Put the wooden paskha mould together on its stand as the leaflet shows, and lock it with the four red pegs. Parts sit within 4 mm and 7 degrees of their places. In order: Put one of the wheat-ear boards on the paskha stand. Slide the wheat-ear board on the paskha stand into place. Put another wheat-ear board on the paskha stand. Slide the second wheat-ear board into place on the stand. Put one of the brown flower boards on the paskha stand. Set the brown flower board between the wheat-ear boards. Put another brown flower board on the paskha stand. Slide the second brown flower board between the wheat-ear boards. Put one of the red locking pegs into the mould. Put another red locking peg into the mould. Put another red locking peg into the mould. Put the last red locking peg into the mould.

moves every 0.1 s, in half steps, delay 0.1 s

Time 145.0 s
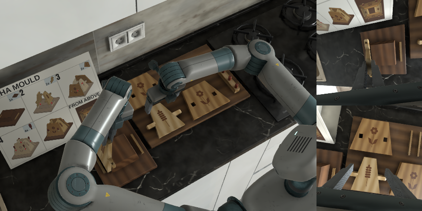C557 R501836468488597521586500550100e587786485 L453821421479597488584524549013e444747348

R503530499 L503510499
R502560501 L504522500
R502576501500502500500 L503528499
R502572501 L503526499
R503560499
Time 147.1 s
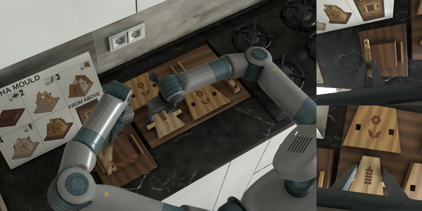C557 R501853468488597521587500550076e587797486 L453826421479597488584524549018e443749348

hold
hold
R499484502507496504500 L506486501
R492460503517490511500 L510464503
R485442504527482518500 L515444505
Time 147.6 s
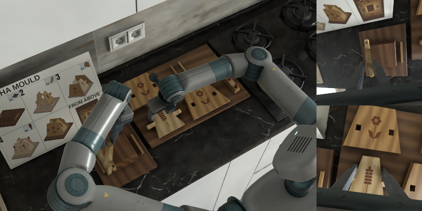C557 R500852469486596524586500551076e587795486 L453825422480597488584523549030e444748348

R482436500530476520500 L520434505501500498500e508478506
R481442497531472522500e511474505 L522436504504502493503
R479450496529470523500 L521442502506506483500
R479460496528468525500 L521450497509508478500
R482462500528468525500 L524450492509508473500
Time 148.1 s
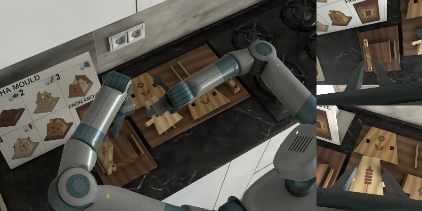C557 R495841469465586539575500567076e591789488 L457813422487599492587516547033e444746346

R485464499525468526500 L528448489511508474500
R486466502524468528500 L531446487511508474500
R486470502521468529500 L533446483512510472503
R487474504521468529500 L532448480510510471500
R484460496519466530500 L530450479510510471500
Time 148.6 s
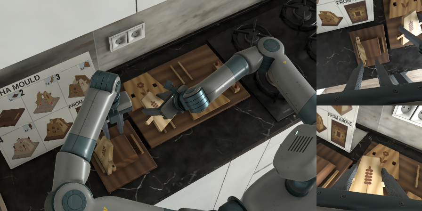C557 R492835469441570541558500582076e599790492 L463803420506600500591495542036e443747337

R479434485513462527500 L530450479510510471500
R478412460508458524500 L530452481512508472500
R478400428505456521500 L530456481511508474500
R480404401504456520500 L527460482511508474504
R484412380504454520500 L527462482509510473500
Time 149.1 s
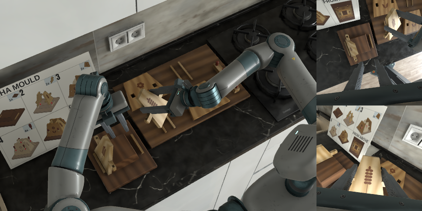C557 R487819460421556526532502595076e607787495 L468794416524597506590475535040e441750330

R487426369502454519500 L524464483510510471500
R490434363502454519500 L523468485510510471500
R494442360502454519500 L522470487512510472500
R495448361502454519500 L522470487512508472500
R497454362502454519500 L521470488512508472500
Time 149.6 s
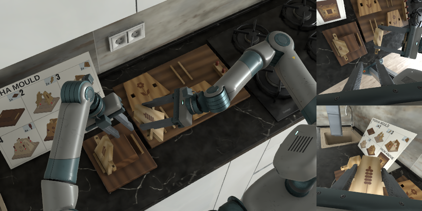C557 R484806433410545499500502600076e604785493 L472787413543589511585455526040e440755325

R497458367502454519500 L521470488510508471500
R499466390504462515500 L518476491509508478500
R501478431502476510500
hold
L505496498
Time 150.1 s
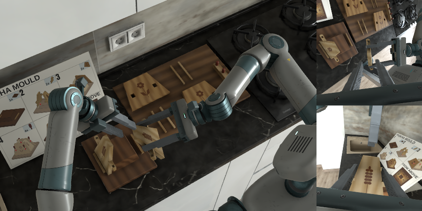C557 R483800413409537479478500597076e599786492 L474784411556582514579442520040e439758323

R505496498499498502500
hold
hold
R503498499 L521524502500502500500
L540550504500502500492e492524503
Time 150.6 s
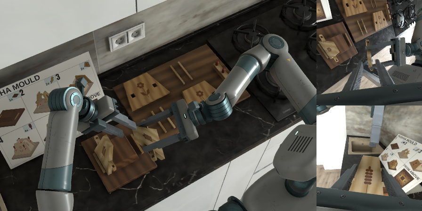C557 R484800413409536478477500597076e599787492 L475784412556582514579442520040e439758323

L550568507
L547562508
L533542505
L519520503503500499500
L509506500
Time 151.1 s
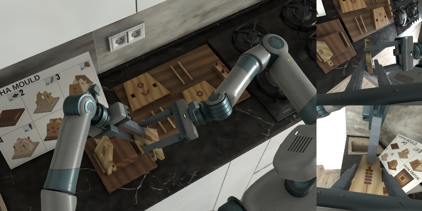C557 R484800413409536478477500597076e599787492 L483795413556582513579442519032e437762323

L505500498502500501468
hold
hold
hold
L503498499
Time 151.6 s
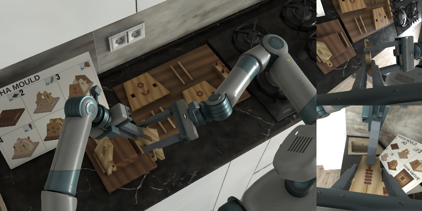C557 R484800413409536478477500597075e599787492 L483795413556582514579442519013e437763322

R503498499501500498500
hold
hold
hold
R504498500500500500524
hold
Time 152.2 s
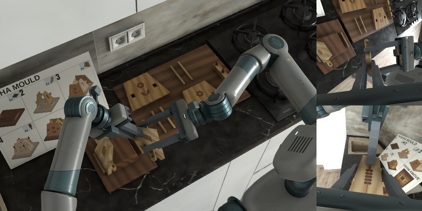C557 R483800413409536478477500597075e599787492 L483795413556581514579442518013e437763322

hold
hold
R525490504 L501498498
R565474512 L496500498
R589466524498506495503 L492502498
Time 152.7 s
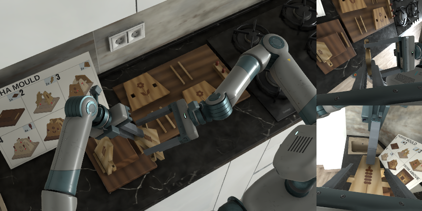C557 R484800414409536478477500597099e600786492 L483796413556582514580443519013e437763322

R585470531495516488500 L490504497
R565480535492524480504 L486508502497496505500
R546494538488532474500 L477512506495490511500
R538500546487536471503 L472518515494486517500
R538506555488538470500 L472522524492482521500
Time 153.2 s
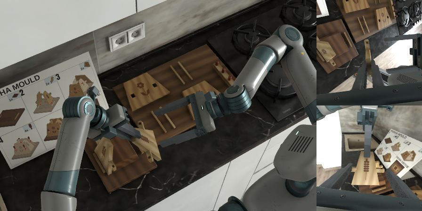C557 R498796420411543487488506599106e610777495 L480797413554583514581444521013e437763322

R539510564488538470504 L474526534491482522500
R544516573487538469500 L477530542490480524500
R547524581487538469503 L479536550490480524500
R548532591487538469500 L481542555490480524500
R550540601488538470504 L486546555493480523500
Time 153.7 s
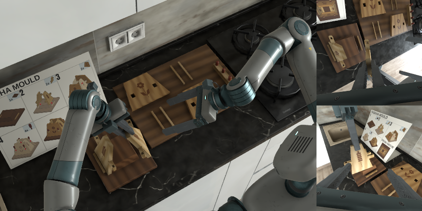C557 R506799435422563506520515597116e616766494 L473804421537592514584461536013e439757330

R554546612488540470500e545492509 L488550550493482523500
R557554618488540470503 L492552538495484520500e504490549
R558558621487538469500 L495550524495488515500e500502536
R558566621487538469503 L498550513
R560568622487538469500 L498548504
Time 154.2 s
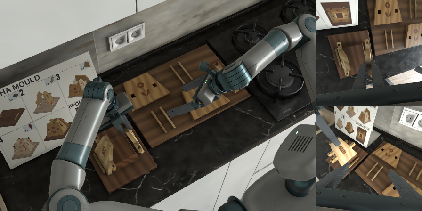C557 R517810458441579518548516586126e625767496 L471815430522597512584475548013e440755339

R559570619488538470500 L500538500e497506505
R559570614488538470500 L501522498e501498503
R559570610488538470500
R557570605488540470500
R555568599488540470500
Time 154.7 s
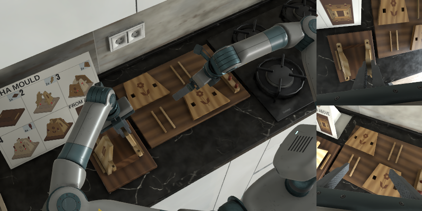C557 R528824482465591523572510569126e630772498 L470821430521597512584476548013e439755339

R554566594488538470500
R546554574490532475500
R530532546495520484500
hold
hold
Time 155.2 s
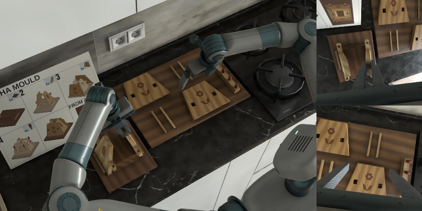C557 R536836498487597521586501551126e629775499 L470822431521597512584476548013e439755339

hold
hold
R503530499500500500500 L502510501499500502500
R503560499 L501522503
R503578499 L501530503501498503500
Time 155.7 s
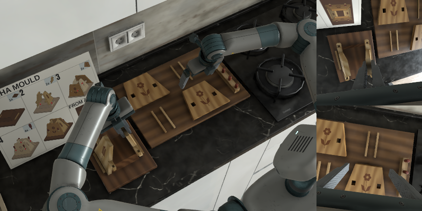C557 R536838498488597521586500550126e629777499 L470822430521597512584476548013e439755339

R503574499 L504526502e500500509
R502562496500500500500 L504516500
R504552497
R504534497 L504500497499500502500
hold
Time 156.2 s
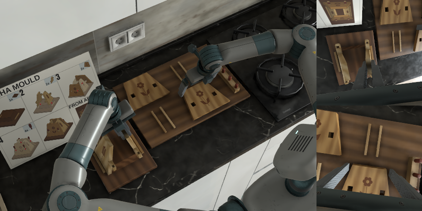C557 R537852498488597521586500550126e628785500 L470826431520597512584476549013e439755339

hold
R503500499500500500460
R503498499500500500460
R503498499500500500460
R503498499500500500490
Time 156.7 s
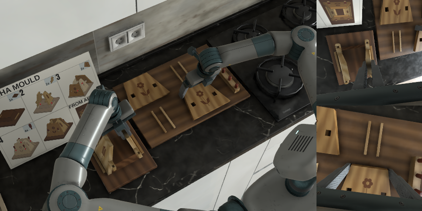C557 R537853498488597521586500550119e628785500 L470826431520597512584477549013e439755339

R503498499500500500490
R503498499500500500490
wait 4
L503500499500500500517
hold
L503500499
hold
R496486500504496504500 L499486497
R481464502513486509500 L496464494
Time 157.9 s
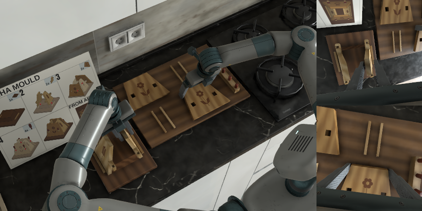C557 R537853498488597521586500550119e628785500 L470827431520597512584477549030e439755339

R471448499521476515500e504474497 L496440491
R465442494525468517500e510472498 L499428488500502500500
R466446487524464519500 L514424485501504498504
R468454484521462520500 L532426485502506496500
R470458483521462521500 L549430482503508495505
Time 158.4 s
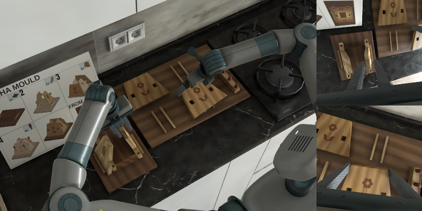C557 R530844498473591531576500565119e631780500 L470815429521597512584476548034e441751337

R475460483521464524500 L563436480504510493500
R478462482521464526500 L572440478504510493503
R480466481520464528500 L574446477502508492500
R482468482518466527500 L576448478502508492500
R486468484517466529500 L575452479502508492500
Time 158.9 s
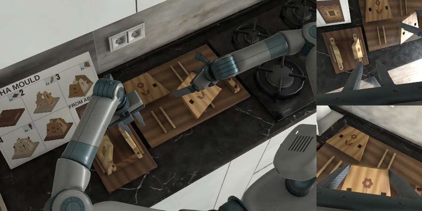C557 R525837494450579534556500583119e640783501 L482803425526596513586471542040e443746334

R488468483516466530500 L562462484503508495500
R492468485515466532500 L539476488
R494470486514468534500
R496472487513468533500
R497474487512468535500
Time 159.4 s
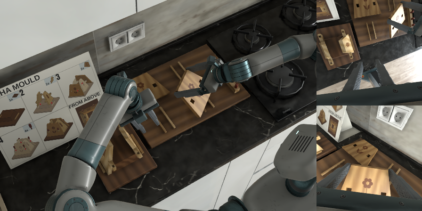C557 R522831492427562527535500594119e653791501 L492797423529595513587468538040e444744334

R501474489511468537500
R504476491508468538500
R507478495506470537500
R508478497505470538500
R508480502505470538500
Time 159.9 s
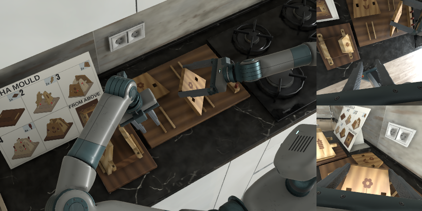C557 R522827490409540512514501599119e667801498 L492797423529595513587468538040e444744334

R509474491503472535500 L501498498
R507462472502478528500
R497450443501482521500
R482444411500486513500
R467446387500486509500
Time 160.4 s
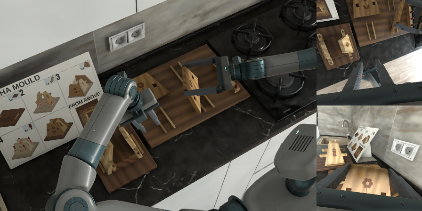C557 R522820485402520497497500600119e672805497 L492797423529595513587468538040e444744334

R453454374499486506500e428526515
R445462372499484506500e411526516
R440470369499482506500e399528514
R437478370499480506500
R436480369499480506500
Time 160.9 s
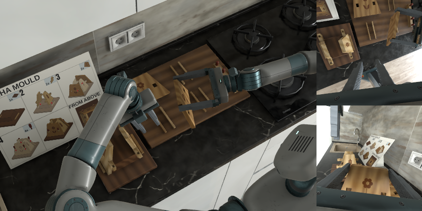C557 R512812460402516486486500599119e655812499 L491797423529595513587468538040e444744334

R434484369499478506500
R434486369498474508500e380538494
R435486371497472510500e384540487
R437484375497468510500e389528485
R451486397498474508500e411514487
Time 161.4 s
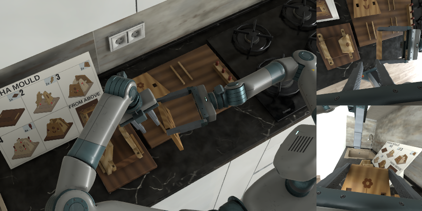C557 R498810434406511469469500595119e630819498 L491797423529595513587468538040e444744334

R472490435499482506500
hold
hold
R504496497500500500500
hold
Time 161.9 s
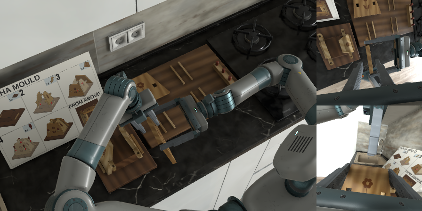C557 R493808423409507460459500591119e624820497 L491797423529595513587468538040e444744334

hold
hold
L512530504
L518560509498500499492
L524580510
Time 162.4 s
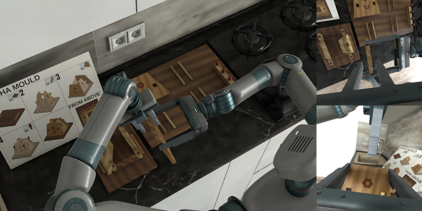C557 R493808423409508460460500592119e623820497 L492799423529595513587468538040e444745335

L524576510
L520550505
hold
hold
L504500500502500501468
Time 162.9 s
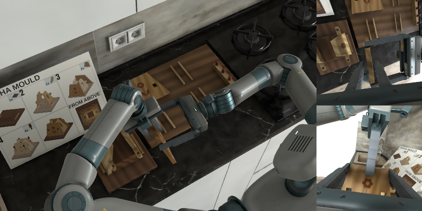C557 R493808423409508460460500592119e623820497 L495811425530595512587468538032e443747338

hold
hold
hold
hold
hold
R504496500500500500510
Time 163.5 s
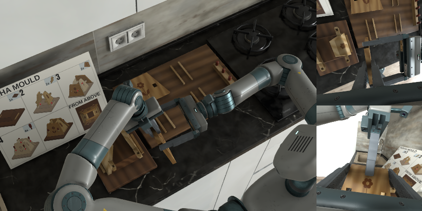C557 R493808423409508460460500592119e623820497 L495811425530595513587468538013e443747338

hold
R504498500
hold
R527498509 L499496497
R567494527 L490498493
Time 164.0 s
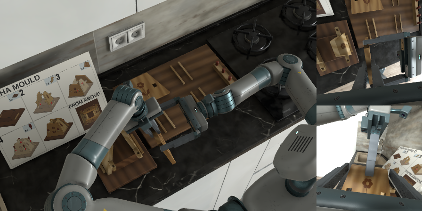C557 R493808424409508460460500592128e624819497 L495811425529595513587468538013e443747338

R593498551498506495500 L479494492500494500500
R595510574496514487500 L469488496498482499500
R569524590491522478500 L458476504497470501500
R536538603490528470500 L444466514497460501500e501498485
R509544607489532468500 L432456529497454501500
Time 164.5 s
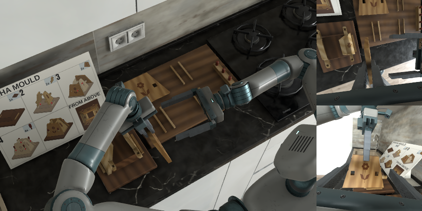C557 R508811439406516469470507595128e645813500 L488809425528595516581468550013e443748334

R490544605488534465500 L425446543497450501500
R479540599488534465500e486448506 L423446555499450502500
R475536590488534465500e468444506 L428452560498450504500
R471532586489534463500e459448506 L433464558498448504500
R470530583489534463500e449446504 L440478553498448504500
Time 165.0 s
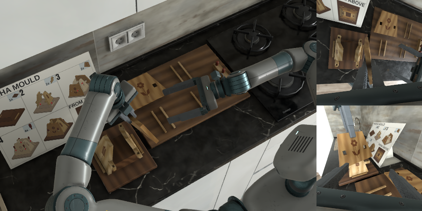C557 R504820459408537489496520598128e643804501 L473800435520595522558470576013e445743337

R467526580489534463500 L449490544499450502500
R467526575489536463500 L457504537499450502500
R466522572488536465500 L461510530499450502500
R469522572488536465500 L466518523499450502500
R470522570490534466500 L469522518497450501500
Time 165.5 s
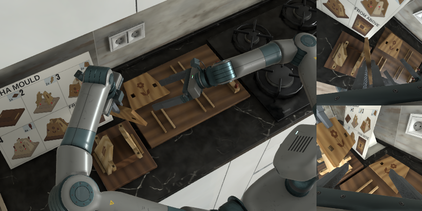C557 R497825473418557504522525594128e633795501 L463800443512596526531472591013e447740340

R469520567491534464500 L472526515497450501500
R468520564491534464500 L474530512497450501500
R468518564489536463500 L476532508498450504500
R469518563488536465500 L476534504496450503500
R469516563488536465500 L479534503497450501500
